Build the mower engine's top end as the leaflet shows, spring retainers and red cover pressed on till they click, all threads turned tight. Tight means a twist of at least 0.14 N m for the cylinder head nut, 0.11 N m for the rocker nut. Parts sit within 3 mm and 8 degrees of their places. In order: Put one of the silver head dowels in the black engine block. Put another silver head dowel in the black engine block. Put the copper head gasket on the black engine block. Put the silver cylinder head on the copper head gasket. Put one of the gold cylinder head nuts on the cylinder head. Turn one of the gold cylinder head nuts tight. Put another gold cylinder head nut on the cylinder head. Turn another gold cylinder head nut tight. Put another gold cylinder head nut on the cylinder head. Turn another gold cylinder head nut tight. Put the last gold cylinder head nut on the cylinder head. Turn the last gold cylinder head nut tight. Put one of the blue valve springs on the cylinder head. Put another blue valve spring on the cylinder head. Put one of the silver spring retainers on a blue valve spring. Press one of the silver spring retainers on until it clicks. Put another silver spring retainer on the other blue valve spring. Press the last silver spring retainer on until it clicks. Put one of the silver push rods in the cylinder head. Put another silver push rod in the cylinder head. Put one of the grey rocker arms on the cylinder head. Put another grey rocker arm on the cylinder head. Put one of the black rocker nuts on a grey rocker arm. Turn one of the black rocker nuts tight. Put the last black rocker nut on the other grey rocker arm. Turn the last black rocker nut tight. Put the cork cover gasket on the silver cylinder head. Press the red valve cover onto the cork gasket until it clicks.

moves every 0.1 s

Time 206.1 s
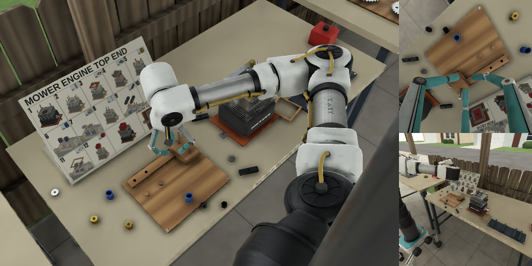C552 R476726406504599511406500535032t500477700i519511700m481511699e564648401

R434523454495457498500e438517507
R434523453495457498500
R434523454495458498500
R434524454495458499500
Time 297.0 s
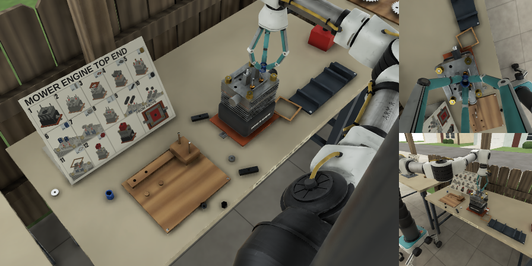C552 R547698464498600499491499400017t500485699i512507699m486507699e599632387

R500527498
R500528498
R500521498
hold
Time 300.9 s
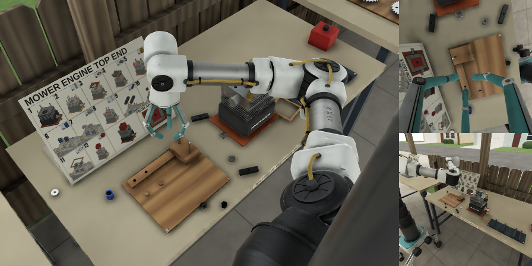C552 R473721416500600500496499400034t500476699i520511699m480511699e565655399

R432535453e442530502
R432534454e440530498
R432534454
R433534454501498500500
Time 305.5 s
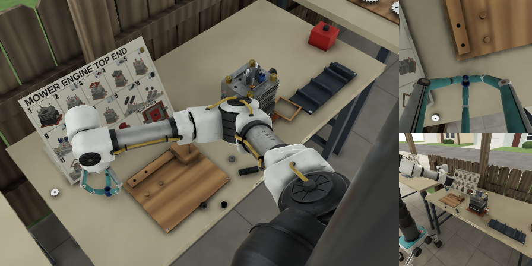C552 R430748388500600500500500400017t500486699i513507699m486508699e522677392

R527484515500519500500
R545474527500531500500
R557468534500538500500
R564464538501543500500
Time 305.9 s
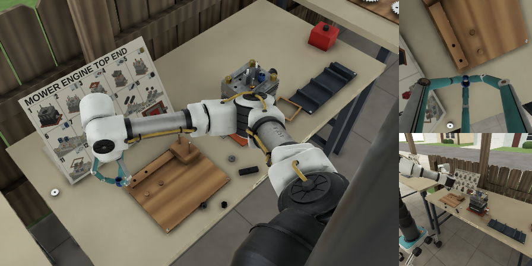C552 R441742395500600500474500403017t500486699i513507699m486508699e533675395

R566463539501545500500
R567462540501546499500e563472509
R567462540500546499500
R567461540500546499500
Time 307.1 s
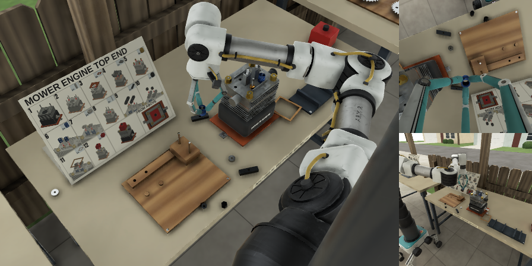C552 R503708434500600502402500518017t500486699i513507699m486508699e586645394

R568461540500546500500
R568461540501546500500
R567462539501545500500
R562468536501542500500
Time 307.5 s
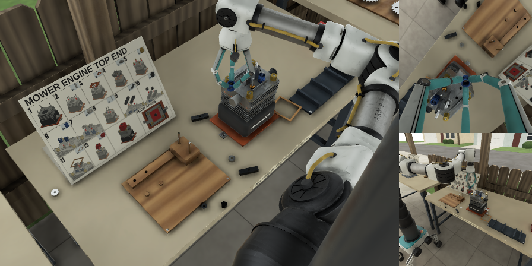C552 R524697447500600502422499562017t500486699i513507699m486508699e595636389

R554478531501537500500
R539495522501527500500
R524510512501516499500
R511513505
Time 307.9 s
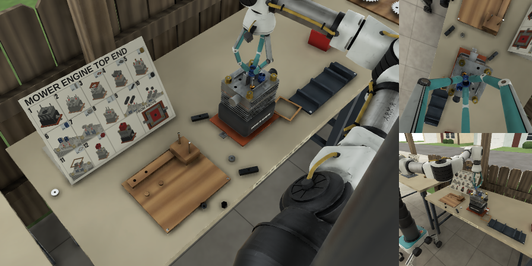C552 R538694456501600502447499585017t500486699i513507699m486508699e599632386

R504509501501503500500
hold
hold
hold
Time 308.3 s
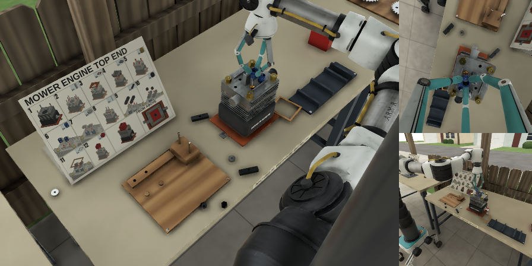C552 R539696457501600502449498586017t500486699i513507699m486508699e600631386

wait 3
R499498498
hold
hold
R499500498
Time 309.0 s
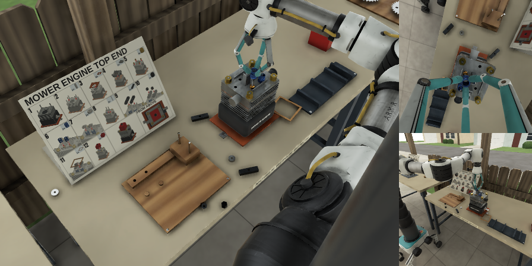C552 R539696457501600502449498586017t500486699i513507699m486508699e600631386

R500504498
R500513498
R500521498
R500527498500500500500
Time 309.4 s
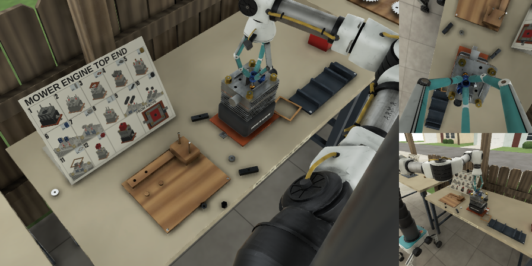C552 R538701457501600502449498586017t500486699i513507699m486508699e600631386

R500528498
R500521498
hold
hold
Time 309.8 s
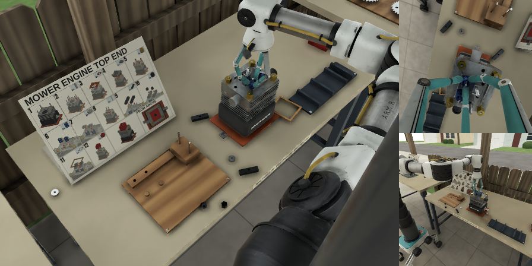C552 R539707457501600502449499586017t500486699i512507699m486508699e600632386

hold
hold
Rt500505499i491496497m508495497
Rt500502499i497499499m503498499
Rt500499500i501500500m499500500
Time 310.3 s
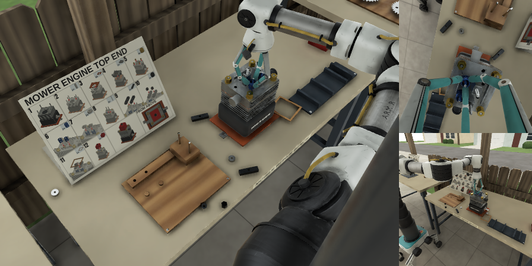C552 R539707457501600502449499586017t500486699i512508699m486508699e600632386

Rt500499500i501501500m499501500
Rt500498500i502501500m499501500
Rt500498500i502501500m498501500
Rt500497500i502501500m498501500
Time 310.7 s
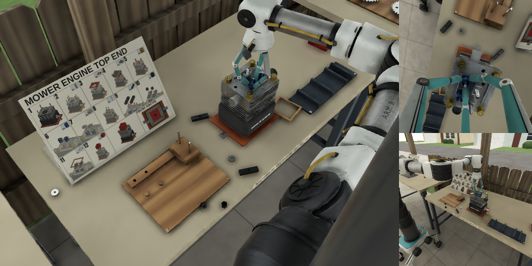C552 R538707457501600502449499586022t500483699i515509699m484509699e600632386

Ri502501500
Rt500498500i502501500
Rt500498500
hold
Ri501500500
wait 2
R500484498
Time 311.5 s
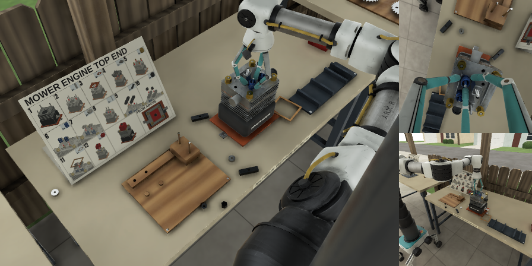C552 R539707457501600502449499586028t500480699i518510699m482510699e600632386

R499472495500499500500t500496500i503502500m497502500
R493470483500493500500
R487480467499487500500
R480501451499480500500
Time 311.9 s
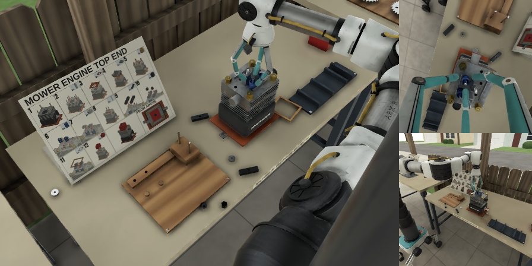C552 R537701453501600502444499583035t500476699i521512699m480512699e601630385

R477521442499476500500
R476540439498475500500
R477552441498477500500
R479561447498479501500
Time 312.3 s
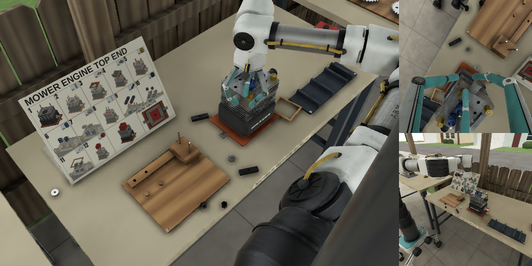C552 R530710436501600501425500566035t500476699i521512699m480512699e604626382

R482567455498482501500
R486573465499486501500
R491576475499491501500
R495571484500494501500
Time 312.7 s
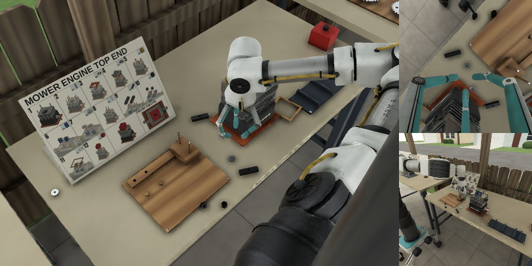C552 R525732424501600500415500553035t500476699i521512699m480512699e602630384

R497561489
R498540493
R499521496
hold
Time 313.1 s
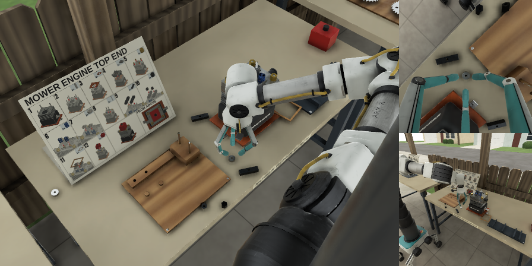C552 R524748422500600500414500551035t500476699i521512699m480512699e600636386

hold
hold
hold
R500511499
R499523499
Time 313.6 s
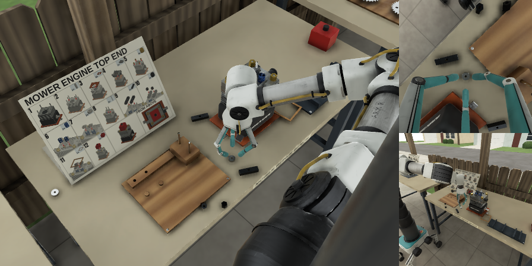C552 R524749422500600500414500551035t500476699i521512699m480512699e600636386

R499530499
R500529499
R500519498
R500510499
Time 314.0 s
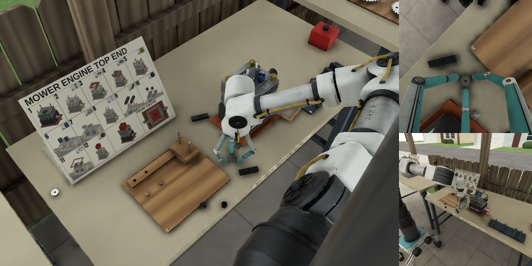C552 R524758422500600500414500551035t500476699i521512699m480512699e598641387

hold
Ri499500500m501500500
Rt500505499i494497499m506497499
Rt500509498i488494497m511494497
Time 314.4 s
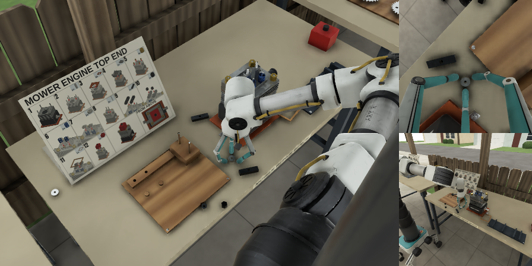C552 R524758422500600500414499551034t500476699i520511699m480511699e598641387

Rt500510497i487493496m512493496
R501495498t500508498i490494497m510494497
R500484498t500507499m508496498
R500479498i493496498
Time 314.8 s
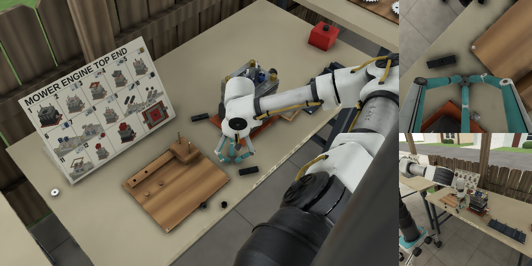C552 R524758422500600500414500551018t500483697i513507697m487507697e598641387

R500481498i492496498
Rt500505499
hold
Ri492495497
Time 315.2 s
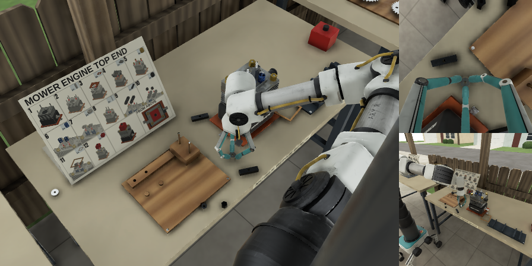C552 R524753422500600500414500551018t500484698i513508698m488507697e599639386

hold
hold
R500482500500501499500
R501465502500504499500
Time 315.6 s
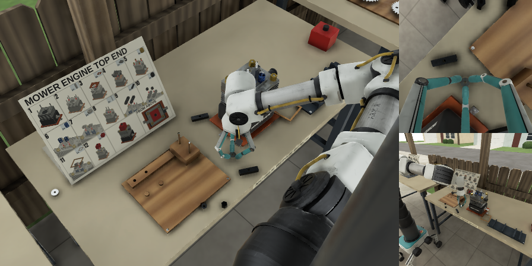C552 R524753422500600500414500551018t500483698i513507698m488507697e599638386

R503442505500508500500
R505428508500513500500
R508420513500522500500e513473489
R511419519499530500500e512479489
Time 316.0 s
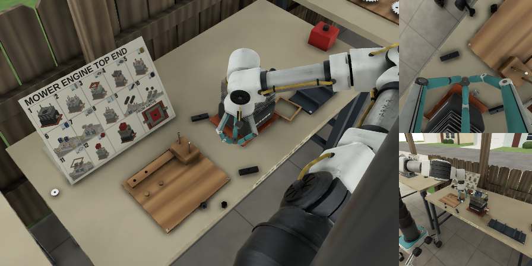C552 R525734424500600500421500561018t500483698i513507698m488507697e602630384

R515423526499540500500
R518430531499548500500
R520441535500554499500
R521451537500557499500
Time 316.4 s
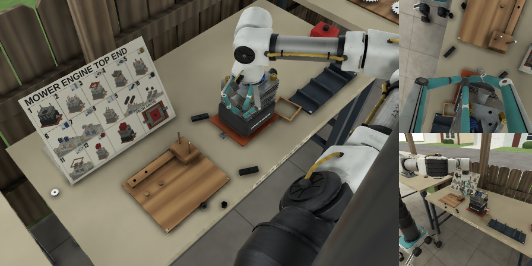C552 R530711434500600500457500590018t500483698i513507698m488507697e605625381

R521460538500559499500
R522465538500559500500
R522469538500559500500i492497497m508497497
R522472538500559499500
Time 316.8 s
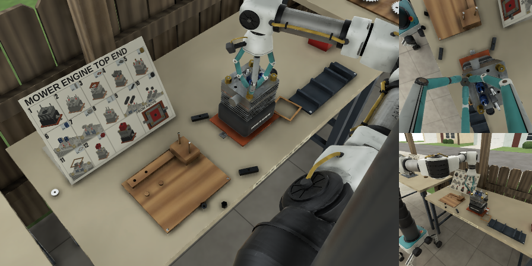C552 R537700446500600499518501598018t500483698i513507698m488507697e604627382

R522477538500559499500
R521483537500559499500
R520493535501555499500
R518502531501549499500i492496497
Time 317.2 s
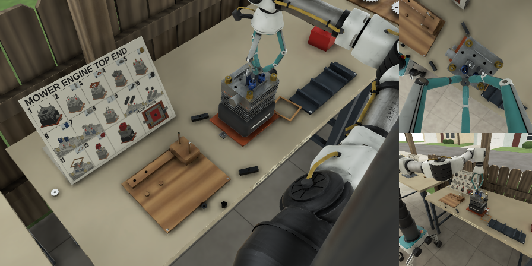C552 R543694458500600499573501569018t500484698i513508698m488508697e600631386

R513514521501535499500
R508521512501521499500
R504518504501510499500
R502511500
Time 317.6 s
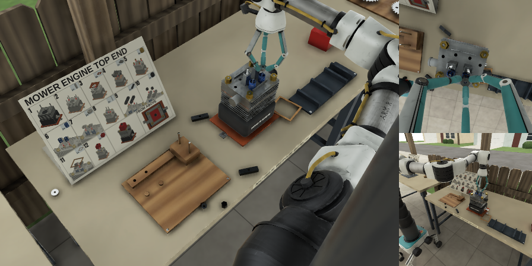C552 R547700464501600499590500543018t500484698i513508698m488508697e597634388

hold
hold
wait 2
R500499498
R500500498
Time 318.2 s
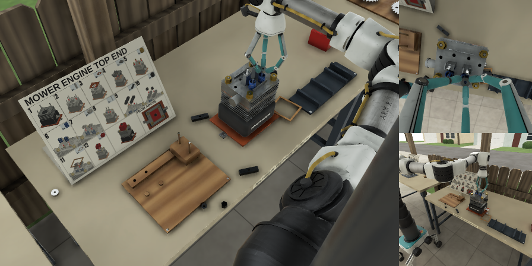C552 R547701465501600499591499542018t500484698i513508698m488508697e598634387

hold
R500500498
R500502498
R500503498
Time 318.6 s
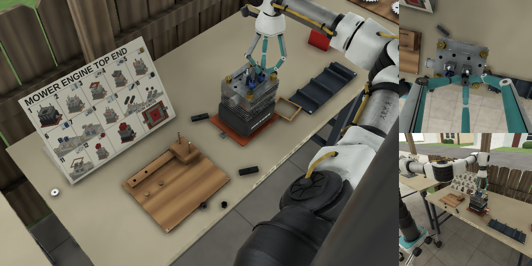C552 R547702464501600499591499542018t500484698i513508698m488508697e598634387

R500503498
hold
hold
hold
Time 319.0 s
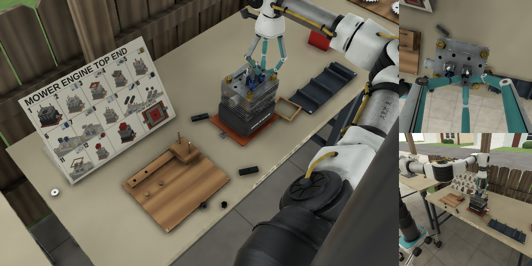C552 R547703464501600499591499542018t500484698i513508698m488508697e598634387

hold
R500501498t500513495i482490493m519491493
R500504498t500514495i481490492m519490492
R500505498t500504499i494497498m506497498
Rt500498501i501500500m499501500
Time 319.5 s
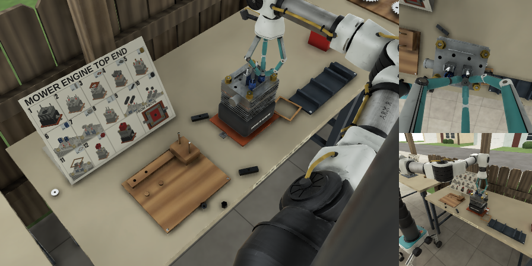C552 R547704464501600499591499542017t500485697i512508697m488507697e598634387

Rt500497501i502500500m498501500
Rt500497500i502501500m498501500
Rm499501500
R500497498t500499500
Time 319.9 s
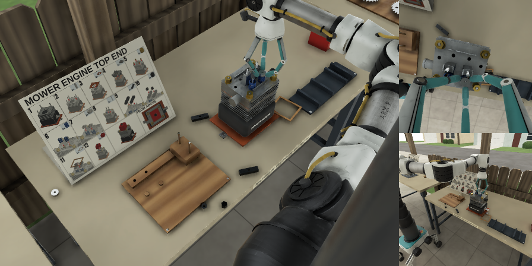C552 R547705464501600499591499542023t500481698i515509698m486509698e598634387

R500493498501500501500t500499501i502501501m498502501
R500489498t500499502i501500502m499501502
R500490498t500505502i499499502m501499502
R499493498t500504501
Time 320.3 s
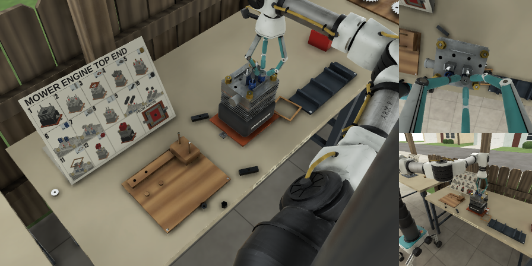C552 R547703464500600500591500542022t500483700i515509700m485509700e598633387

Rt500506500i496497500m504497500
Rt500505498i495497498m505497498
R500498498t500515495i482490493m517490493
Rt500504499i496498499m504498499
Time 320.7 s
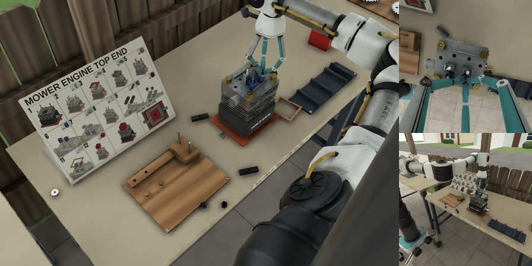C552 R547702464500600500591500542000t500494697i505503696m495503696e598633387

R500502498t500510496i487492495m513493495
R500506498t500494502i506503503m495503503
R500509498
R500510498
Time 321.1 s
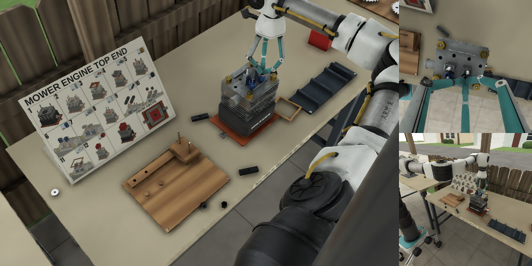C552 R547703464500600501591500542001t500492697i506503697m494503697e598633387

R500512498t500494503i506504503m494504503
R500510498t500493503i507504503m493504503
R500503499t500492503i507505503m492505503
R500497499t500488504i511506504m489506504
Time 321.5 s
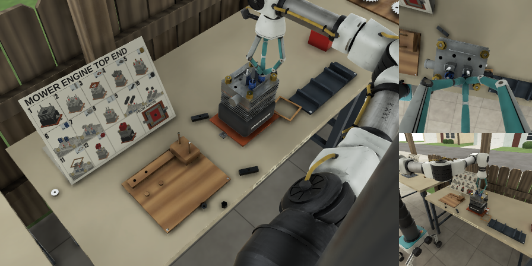C552 R547703464500600501591500542003t500492698i507504698m493504698e598633387

R500495499t500480503i517510503m483510503
Rt500478503i519511503m481511503
Rt500494499i507504499m493504499
Rt500503499i498499499m501499499
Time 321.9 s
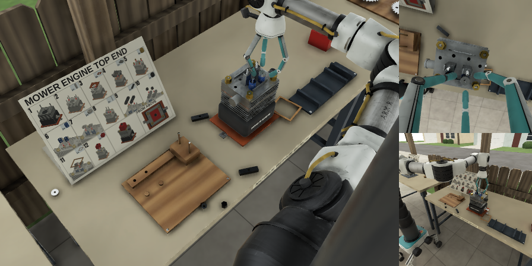C552 R547703465500600500591500542043t500472700i524514700m476514700e598633387

Rt500506499m505497499
hold
hold
R500499498
R500504498
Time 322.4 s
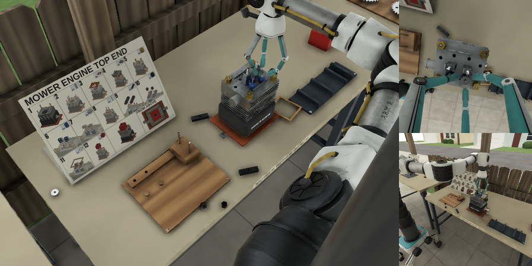C552 R547702464500600500591500542033t500477700i520512700m480511700e598633387

R500508498
R500508498
R500505498
hold
